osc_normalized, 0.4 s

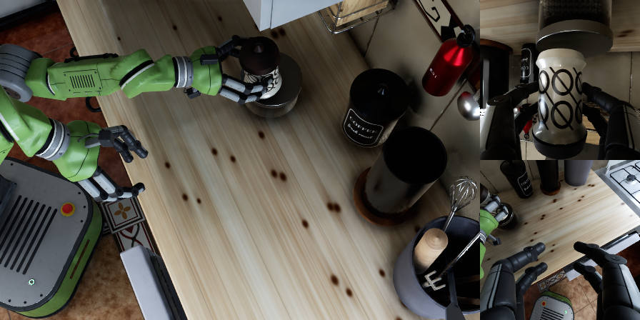R 577 61 265, 58 19 -79, 32 -95 0, 43, tips 18 -30 146, 18 30 146, -18 30 146, -18 -30 146. L 695 384 157, 80 53 -30, -55 83 0, 59, tips 19 38 146, 18 -37 146, -18 -36 146, -18 37 146. Camera 871 -202 1213, -13 34 -93, 94 35 0

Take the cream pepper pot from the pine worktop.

[0.038, 0.275, -0.011, 0.018, -0.045, 0.057, 0.31, 0.000, 0.000, 0.000, 0.000, 0.000, 0.000, 0.000, 0.000, 0.000, 0.000, 0.000, 0.000, -0.193, -0.435, -0.029, -0.005, 0.009, -0.265, 0.30, 0.000, 0.000, 0.000, 0.000, 0.000, 0.000, 0.000, 0.000, 0.000, 0.000, 0.000, 0.000]
